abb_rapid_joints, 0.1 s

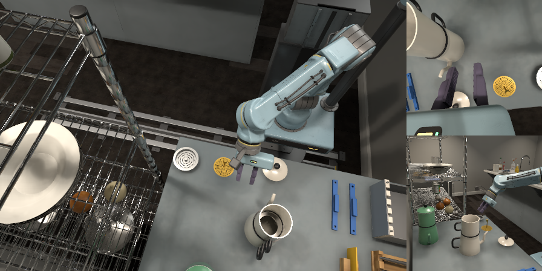R joints -19 14 -60 101 -115 -56 -43, 540 -209 177, 65 1 -76, -6 -100 -7, 28. Torso joints 303. Camera 799 -265 918, -44 -10 -89, -23 97 0
MoveAbsJ [-18.6,13.5,-59.5,100.8,-115.2,-56.3,-43.4], vmax, fine, tool0;
g_MoveTo 28.1;
Set_torso [303.1];

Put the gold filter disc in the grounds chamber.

MoveAbsJ [-24.1,11.7,-65.1,105.5,-123.7,-50.2,-36.3], vmax, fine, tool0;
